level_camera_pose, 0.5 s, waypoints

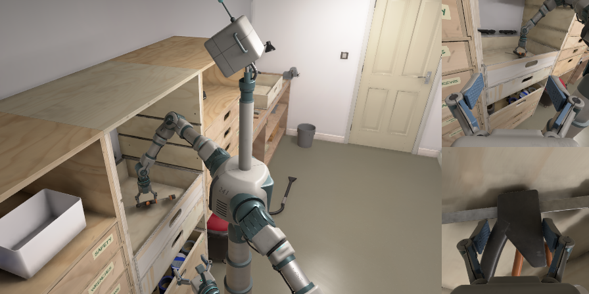R -432 1173 1491, 1 100 -1, 95 -1 30, 82. L -125 931 831, -52 3 85, 85 -9 52, 96. Base. Camera 1216, -1 48 88, 100 1 0
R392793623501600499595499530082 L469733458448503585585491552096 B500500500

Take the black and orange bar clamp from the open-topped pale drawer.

R392800623500600500595500530073 L469733458447503585584491553096
